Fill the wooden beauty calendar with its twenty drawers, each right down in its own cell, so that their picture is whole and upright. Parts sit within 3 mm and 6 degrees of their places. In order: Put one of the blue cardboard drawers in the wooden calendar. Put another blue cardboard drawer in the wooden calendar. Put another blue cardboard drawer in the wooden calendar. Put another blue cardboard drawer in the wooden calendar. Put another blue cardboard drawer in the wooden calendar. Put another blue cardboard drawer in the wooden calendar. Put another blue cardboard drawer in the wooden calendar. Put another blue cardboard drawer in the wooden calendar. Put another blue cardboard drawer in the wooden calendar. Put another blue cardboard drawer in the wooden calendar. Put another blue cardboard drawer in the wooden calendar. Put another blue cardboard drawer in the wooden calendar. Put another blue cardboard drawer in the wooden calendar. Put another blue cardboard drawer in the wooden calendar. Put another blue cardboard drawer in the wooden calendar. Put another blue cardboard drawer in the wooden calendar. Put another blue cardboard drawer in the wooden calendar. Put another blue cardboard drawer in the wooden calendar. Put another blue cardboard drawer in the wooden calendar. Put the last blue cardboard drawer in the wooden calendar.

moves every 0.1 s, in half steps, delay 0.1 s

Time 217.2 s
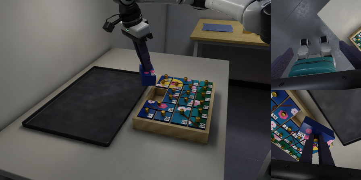C529 R514582446530594513464499593013e560522472 L566529327500600500443500582128e616475272

R538520469497552499500e530458505
R524536478498538501500
R511542487498520501500
R503540496
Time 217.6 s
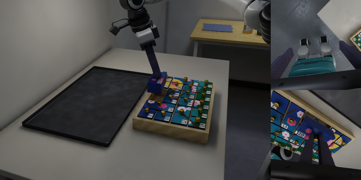C529 R520589441532595503493500600013e565516473 L566529327500600500443500582128e616475272

R500524500
hold
hold
hold
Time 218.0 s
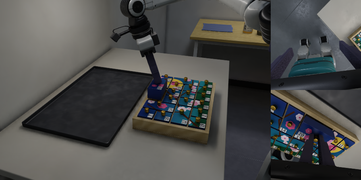C529 R520592441532595502493500600013e564516473 L566529327500600500443500582128e616475272

hold
R499504498
R499510498502502499500
R500512500
R500512500
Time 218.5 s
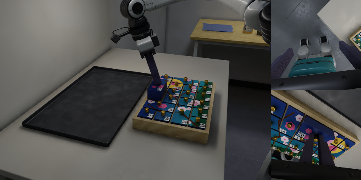C529 R520594441533594503493499600013e564516472 L566529327500600500443500582128e616475272

R500510500
R500510500
R500512500
R500512500
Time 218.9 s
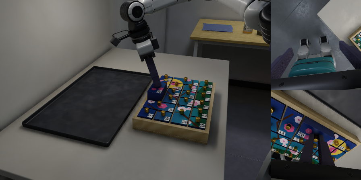C529 R520596441533594503494499600013e563517472 L566529327500600500443500582128e616475272

R500510500
R500510500
R500512500
R500512500
